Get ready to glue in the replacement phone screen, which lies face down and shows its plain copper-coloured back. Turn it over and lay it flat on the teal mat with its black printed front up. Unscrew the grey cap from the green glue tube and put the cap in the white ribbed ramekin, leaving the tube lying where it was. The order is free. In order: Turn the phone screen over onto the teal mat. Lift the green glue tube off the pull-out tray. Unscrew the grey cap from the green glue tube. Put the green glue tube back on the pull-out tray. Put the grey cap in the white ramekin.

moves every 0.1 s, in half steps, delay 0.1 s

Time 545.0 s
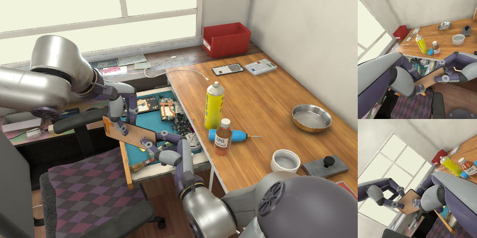C543 R482621360412500547547500588000t517545636i523559637m506558637r489528571 L470615367509599485456491411007t517466636i523443638m505443638r489470588

Lt500497501m500501501
Lt500497499i500501499m500502499r500500501
Lt501486495i500506497m500506496r500502495
Lt502477490i499511494m500510493
Lt502479491r500501495
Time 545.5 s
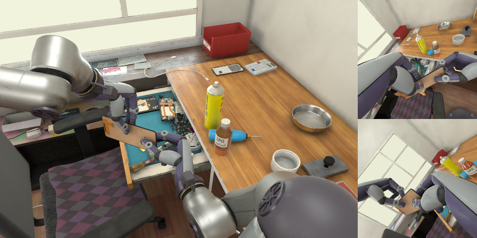C543 R482621360412500547547500588000t517545636i523559638m506558637r489528571 L470615367509599485456491411000t517459636i523444637m506445637r489470587

Lt502478491i499512495m500511494r500501495
Lm500511495r500501495
Lr500501495
Lr500501495
Rt500516494i499490496m500494497 Li499511495r500501495
